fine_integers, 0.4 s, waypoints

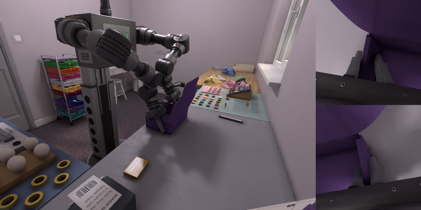R 531 -141 782, 45 -1 -89, -1 -100 0, 9. L 532 77 814, 51 14 -85, 0 -99 -16, 28. Base. Camera 834 -732 1197, -46 80 -39, 86 51 2
53103,-14087,78223,30499,-62,7303,893,53235,7698,81421,-28780,669,-7874,2832,0,0,0

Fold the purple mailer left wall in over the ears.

53245,-13916,78082,30418,62,7638,0,53275,8581,81136,-28800,677,-7822,862,2,0,-3
